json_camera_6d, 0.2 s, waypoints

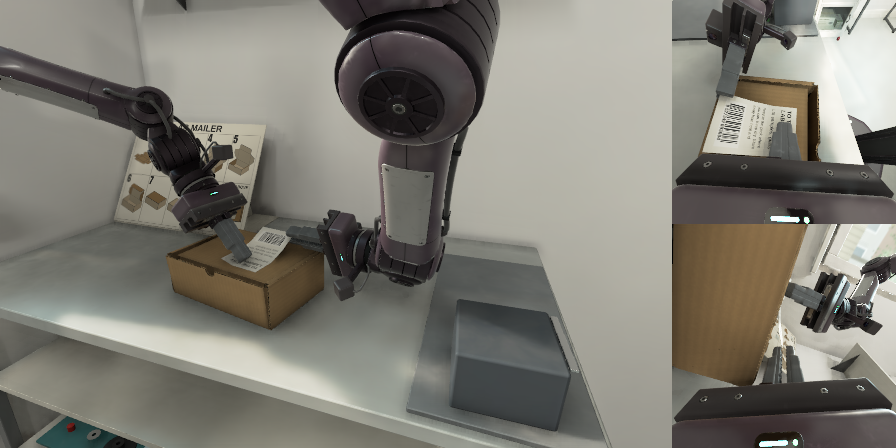R -72 20 663, -86 -16 48, -22 -74 -64, 6. L -157 49 624, 57 82 -6, -50 29 -81, 0. Base. Camera 1123, 0 -94 -33
{"right": {"position": [-0.072, 0.020, 0.663], "rotation": [-0.455, 0.657, -0.601, -0.218, -0.737, -0.640], "gripper": 0.006}, "left": {"position": [-0.157, 0.049, 0.624], "rotation": [0.652, -0.488, -0.580, -0.504, 0.292, -0.813], "gripper": 0.000}, "base": [0.000, 0.000, 0.000]}

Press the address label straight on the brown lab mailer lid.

{"right": {"position": [-0.027, 0.010, 0.629], "rotation": [-0.456, 0.655, -0.602, -0.214, -0.738, -0.640], "gripper": 0.017}, "left": {"position": [-0.148, 0.035, 0.634], "rotation": [0.660, -0.481, -0.577, -0.506, 0.283, -0.815], "gripper": 0.001}, "base": [0.000, -0.001, 0.000]}
